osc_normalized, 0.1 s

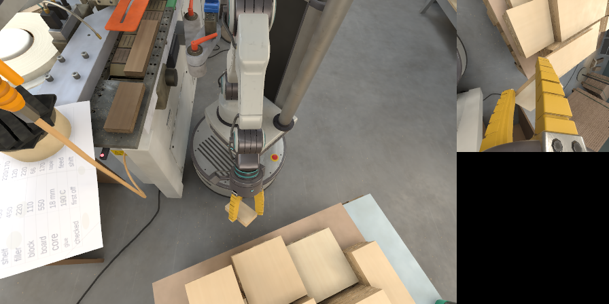R 337 330 399, 32 37 -87, 38 79 48, 68. Camera 469 378 1039, -32 -31 -90, -74 68 3

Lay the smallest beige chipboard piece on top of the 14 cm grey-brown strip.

[0.002, -0.098, 0.118, 0.010, 0.002, -0.055, 0.04]
